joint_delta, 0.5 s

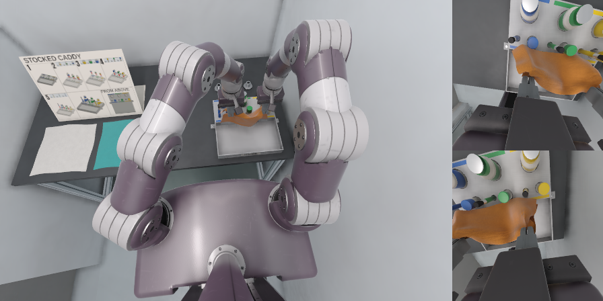R joints 4 32 32 84 0 33 -4, 478 -220 162, -1 0 -100, -1 -100 0, 2. L joints -32 55 2 80 0 42 32, 477 -73 163, 0 0 -100, 0 -100 0, 2. Torso joints 797. Base. Head -6 66. Camera 3 -7 850, 40 -4 -91, -10 -100 0

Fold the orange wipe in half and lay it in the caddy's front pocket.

R501503510505500482499499 L496503508507500482504499 B500500500
